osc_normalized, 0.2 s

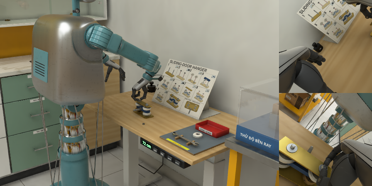R 416 -62 69, -1 0 -100, -97 23 1, 2, tips 18 34 106, 19 58 108, 6 44 66. L 418 199 143, 0 0 -100, -93 36 0, 96, tips 15 12 123, 21 -106 124, 4 -106 125. Base. Camera -779 -1623 749, 58 76 -31, 79 -61 0

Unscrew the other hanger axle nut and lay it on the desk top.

[-0.004, -0.002, -0.002, 0.009, -0.002, 0.687, 1.00, 0.000, 0.000, 0.000, 0.000, 0.000, 0.000, 0.000, 0.000, 0.000, 0.000, 0.000, 0.000, 0.000, 0.000, 0.000, -1.00, 0.000, 0.000, 0.000, 0.000, 0.000, 0.000, 0.000, 0.000, 0.000, 0.000, 0.000, 0.000]
